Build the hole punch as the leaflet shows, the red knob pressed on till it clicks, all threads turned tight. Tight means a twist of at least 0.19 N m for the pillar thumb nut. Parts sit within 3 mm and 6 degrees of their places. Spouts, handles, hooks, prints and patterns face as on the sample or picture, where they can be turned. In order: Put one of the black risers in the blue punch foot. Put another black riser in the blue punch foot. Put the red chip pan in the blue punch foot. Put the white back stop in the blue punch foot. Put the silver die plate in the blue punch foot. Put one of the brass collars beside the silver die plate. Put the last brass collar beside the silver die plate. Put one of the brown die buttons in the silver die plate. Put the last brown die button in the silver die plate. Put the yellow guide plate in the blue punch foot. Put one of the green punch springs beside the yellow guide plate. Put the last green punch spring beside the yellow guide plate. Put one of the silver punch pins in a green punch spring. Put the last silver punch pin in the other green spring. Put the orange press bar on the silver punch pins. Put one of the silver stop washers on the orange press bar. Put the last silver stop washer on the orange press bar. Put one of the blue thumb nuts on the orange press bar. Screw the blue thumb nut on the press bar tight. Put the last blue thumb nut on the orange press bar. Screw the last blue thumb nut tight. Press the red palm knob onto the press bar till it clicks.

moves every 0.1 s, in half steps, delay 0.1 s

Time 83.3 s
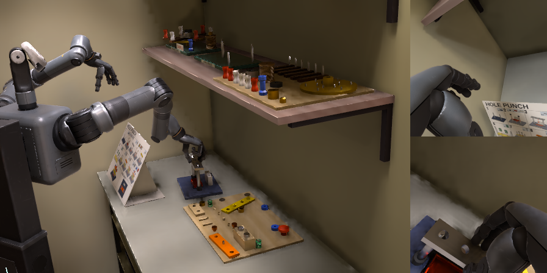C519 R476700760503600499598497520029t517523624i525567624m506570624r486542556e452601679 L385612776500600499451499413096t517513622i529394623m506393625r482393621e292605762

hold
Rt504536484i499485495m500484494
R506500491
R511500487e508506490
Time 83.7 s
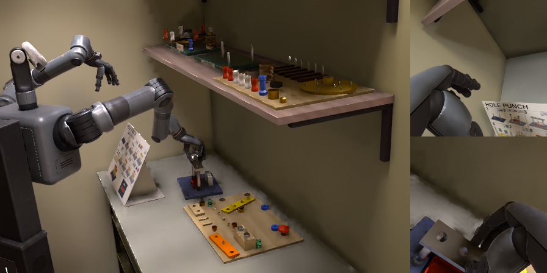C519 R477700760503600499598497519023t517527623i525565623m506568623r486542556e452601679 L385612776500600499451499413096t517513622i529394623m506393625r482393621e292605762

R519500486m500484493e513510484
R524500484e514510482
R526500483e512510486
R529500481e510504487
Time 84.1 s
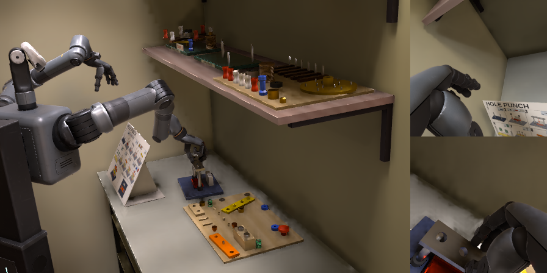C519 R478700759503600499598497520022t517527623i525564624m506567624r486542556e454602677 L384612776500600499451499413096t517513622i529394623m506393625r482393621e291605762

R523500486e506498491
hold
R501500496
R493500501
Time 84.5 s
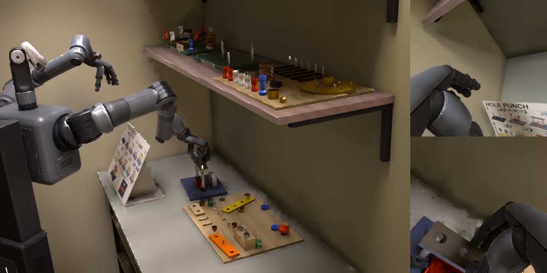C519 R482700757503600499598497519022t516527623i525564624m506568624r486542556e455602675 L385612775500600499451499413096t517513622i529394623m506393625r482393621e292605762

R490500503
hold
R496498500
R497498501 L497500501
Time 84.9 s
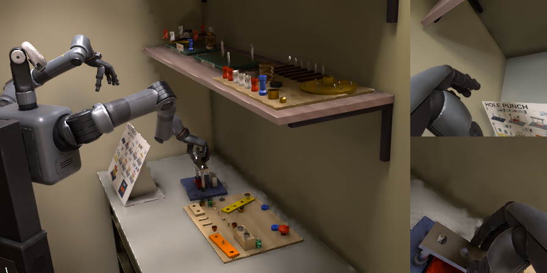C519 R481700757503600498598497519022t514528623i525564624m506569624r486542556e455603676 L385612775500600499451499413096t517513622i529394623m506393625r482393621e292605762

hold
R499498504499502502500
R496496505500506504500
R497494503
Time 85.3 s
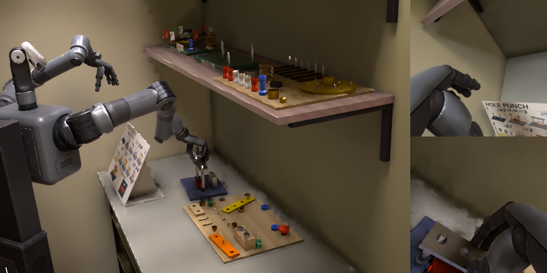C519 R480700758503600498598498518022t514528623i525564624m506569624r486542556e455603676 L385612775500600499451499413096t517513622i529394623m506393625r482393621e292605762

R498494499500502500500
R501496498500502500500 L499498497
R501496498
hold
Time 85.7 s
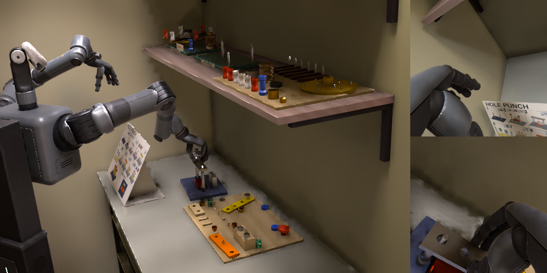C519 R480700758501600498599499516022t514528623i525564624m506569624r486542556e455603677 L385612776500600499451499413096t517513622i529394623m506393625r482393621e291605762

hold
hold
R500494500
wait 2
R499496497
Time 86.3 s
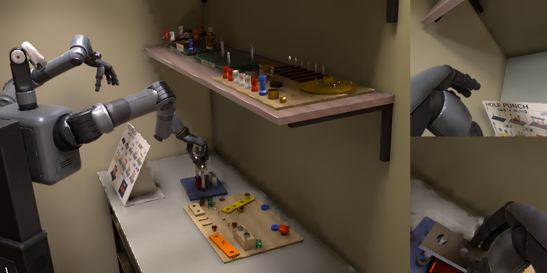C519 R480699758501600498599499516022t514528623i525564624m506569624r486542556e455603677 L385612775500600499451499413096t517513622i529394623m506393625r482393621e292605762

hold
R500498496
R501498496500502500500
R501500496
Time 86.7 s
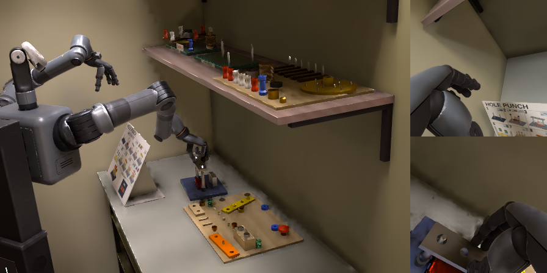C519 R480699758501600498599499516022t514528623i525564624m506569624r486542556e455603676 L385612775500600499451499413096t517513622i529394623m506393625r482393621e292605762

R498500499
R497500501
hold
R498500499
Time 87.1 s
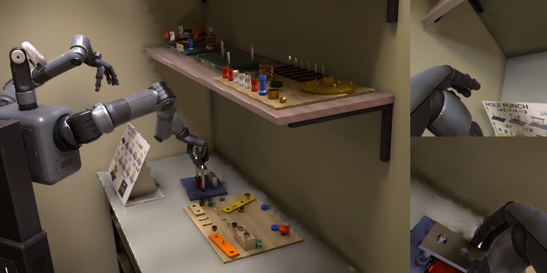C519 R480700758501600498599499515022t514528623i525564624m506569624r486542556e455603676 L385612775500600499451499413096t517513622i529394623m506393625r482393621e292605762

R498508499
R499518497
R498530499
R500540500
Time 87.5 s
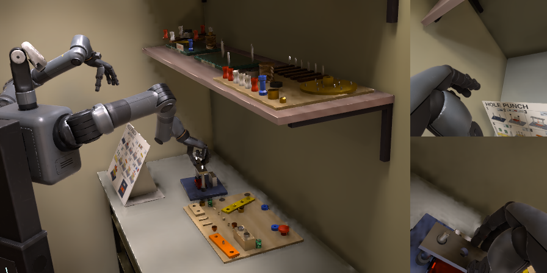C519 R480703758501600498599499515022t514528623i525564624m506569624r486542556e455605677 L385612775500600499451499413096t517513622i529394623m506393625r482393621e292605762

R500546500e491526516
R498546499
R499542497
R498536499
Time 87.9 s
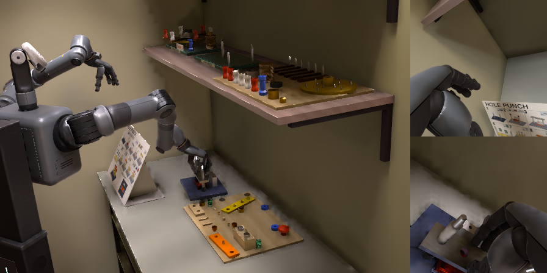C519 R480714758501600498599499515022t514528623i525564624m506569624r486542556e453611680 L385612775500600499451499413096t517513622i529394623m506393625r482393621e292606762

R499526497
R498514499
R500504500
hold
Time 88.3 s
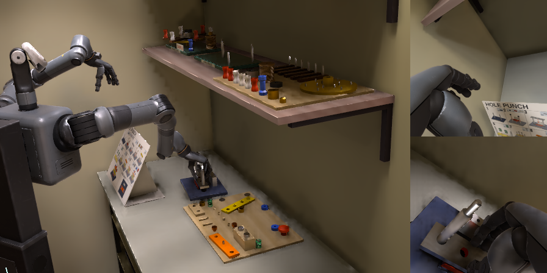C519 R480720758501600498599499515022t514528623i525564624m506569624r486542556e452616681 L385612775500600499451499413096t517513622i529394623m506393625r482393621e292605762

hold
R499496497
R499498497t507534486
Rt505526491i499490497m500487495r500500502
Rt504508498i500500499m500495499r500499505
R500486500t503496501i501506501m500501500r500496508
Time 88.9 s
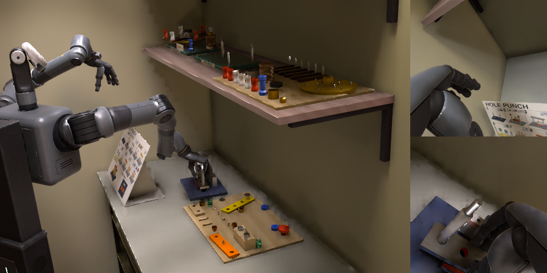C519 R480720758501600498599499515022t514528623i525564624m506569624r486542556e452617681 L385612775500600499451499413096t517513622i529394623m506393625r482393621e292605762

R500472500t503494501i501507501m500502500r500498507
R498466499t501492501r500500506
R499472497t500496500r500501503e501474496
R501484498e499486502
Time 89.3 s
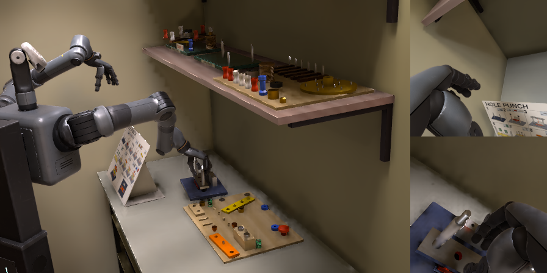C519 R480714758501600499599499515032t517523624i526571625m506571624r487540566e453614680 L385612775500600499451499413096t517513622i529394623m506393625r482393621e292605762

R500494500
R498500499
hold
hold
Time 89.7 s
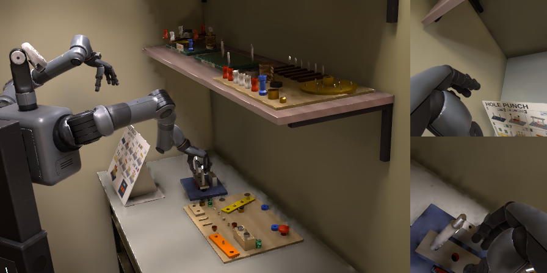C519 R480713758501600498599499515032t517523623i526571625m506571624r487540566e453611680 L385612775500600499451499413096t517513622i529394623m506393625r482393621e292606762

hold
hold
R499502502
hold
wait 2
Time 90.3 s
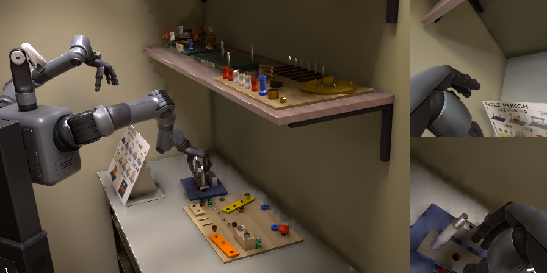C519 R480713758501600498599499515032t517523623i526571625m506571624r487540566e453612680 L385612775500600499451499413096t517513622i529394623m506393625r482393621e292606762

R499488497t500501500i500499500m500499500
R501472498
R505452493
R511436483500498500500i500499500
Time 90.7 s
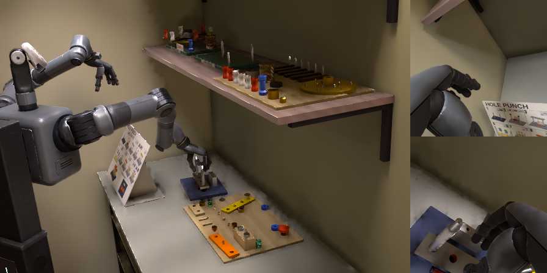C519 R480709758501600498599499515031t517523623i526571625m506570624r487540566e454610679 L385612775500600499451499413096t517513622i529394623m506393625r482393621e292606762

R521432463500496500500e521446452
R533438444500494500500
R540456436499494502500e532474420 L501500498
R543476435499494502500e529492421
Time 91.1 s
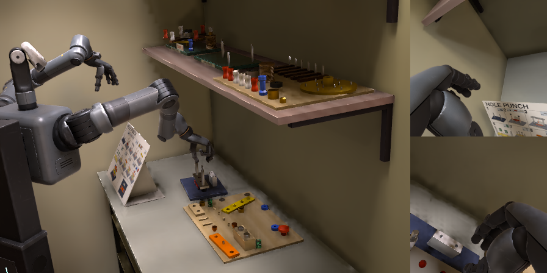C519 R486695748502600499598499518030t517523623i526570625m506570624r487540566e458599669 L385612775500600499451499413096t517513622i529394623m506393625r482393621e292605762

R546502432500494500500
R547522426500494500500
R549532420499494502500e520520424
R551534419501492503500
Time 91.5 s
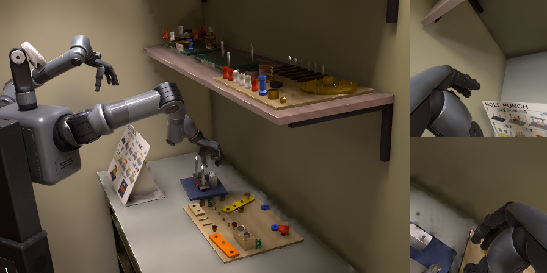C519 R496697733501600499597499523030t517523623i526570625m506570624r487540566e464599652 L385612775500600499451499413096t517513622i529394623m506393625r482393621e292605762

R552536417502492501500
R550538419500494500500
R550538419500494500500
R551536421502492501500
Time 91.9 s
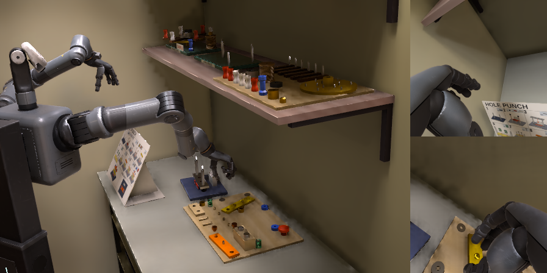C519 R507705714500600499596500528030t517523623i526570625m506570624r487540566e466603637 L385612775500600499451499413096t517513622i529394623m506393625r482393621e292605762

R551538421502492501500
R547542424500494500500
R539546436500494500500
R530546452
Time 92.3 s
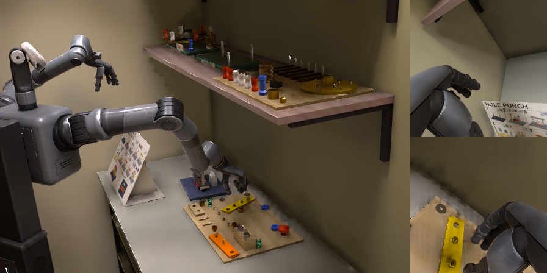C519 R518714698499600500594501534030t517523623i526570625m506570624r487540566e466606628 L385612775500600499451499413096t517513622i529394623m506393625r482393621e292605762

R517538472502498501500
R506528490
R501514496
hold
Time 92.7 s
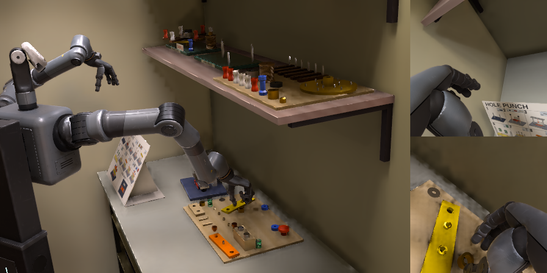C519 R521722692499600500594501535030t517523623i526570625m506570624r487540566e466610627 L385612775500600499451499413096t517513622i529394623m506393625r482393621e292605762

hold
R499506502
R499516502
R498526499
R500528500
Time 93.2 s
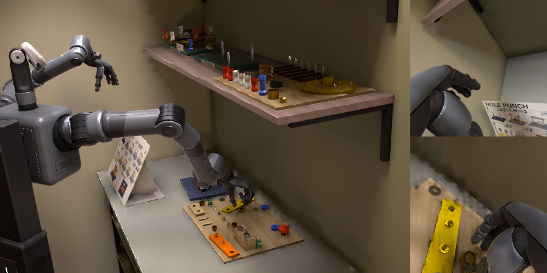C519 R521724692499600500594501535030t517523623i526570625m506570624r487540566e467612627 L385612775500600499451499413096t517513622i529394623m506393625r482393621e292605762

R497524501
R500516500
hold
hold
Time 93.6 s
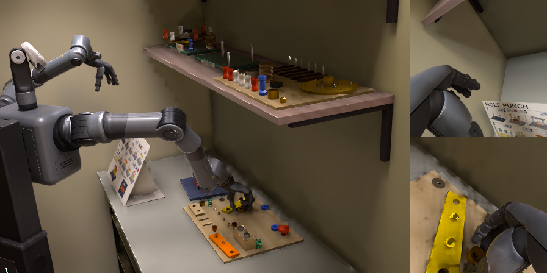C519 R521729692499600500594501535030t517523623i526570625m506570624r487540566e467615629 L385612775500600499451499413096t517513622i529394623m506393625r482393621e292605762

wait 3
Rt500504500i500495500m500495500
hold
Rt500504500i499494500m500495500
Rt500504500i499494500m500495500
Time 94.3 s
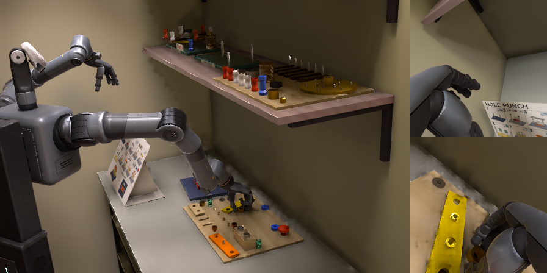C519 R521729692499600501594501535024t517526623i525567625m506567625r487540566e467616629 L385612775500600499451499413096t517513622i529394623m506393625r482393621e292605762

Ri499494500m500495500
Rt499503500i499494500m500495500
Rt500501500i500498500m500499500
Rt500506499i500498499m500499499r500500499
